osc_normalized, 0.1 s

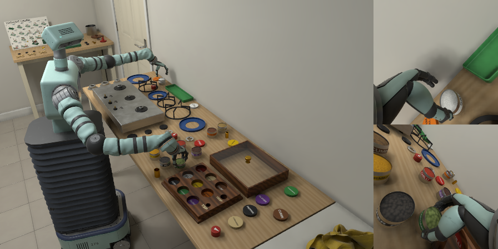R 528 -481 36, 0 0 -100, 79 61 0, 48, tips 13 10 105, 20 70 106, 5 70 105. L 638 553 78, 0 0 -100, -97 -26 0, 64, tips 13 -1 104, 20 -78 105, 5 -78 105. Base. Camera 291 -1684 969, 19 84 -51, 97 -25 -4

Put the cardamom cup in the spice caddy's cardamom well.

[0.000, 0.001, 0.005, 0.000, 0.001, -0.007, 0.23, 0.000, 0.017, -0.003, 0.001, -0.018, 0.000, 0.000, -0.019, -0.002, 0.000, 0.000, 0.000, 0.000, 0.000, 0.000, -0.59, 0.000, 0.000, 0.000, 0.000, 0.000, 0.000, 0.000, 0.000, 0.000, 0.000, 0.000, 0.000]
